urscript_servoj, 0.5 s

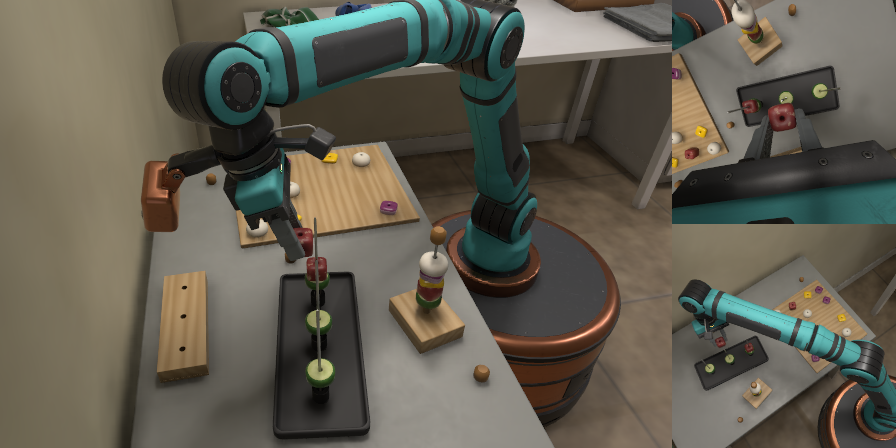R joints -52 23 61 13 108 46, 500 639 224, -31 -5 -95, -15 99 0, 31. Camera 397 1142 660, 8 -78 -63, -100 -9 0
servoj([-0.9079, 0.4088, 1.0715, 0.2231, 1.8821, 0.8037])
rq_move(182)

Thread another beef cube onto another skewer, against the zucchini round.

servoj([-0.9248, 0.3738, 1.1595, 0.2235, 1.8271, 0.8087])
rq_move(195)
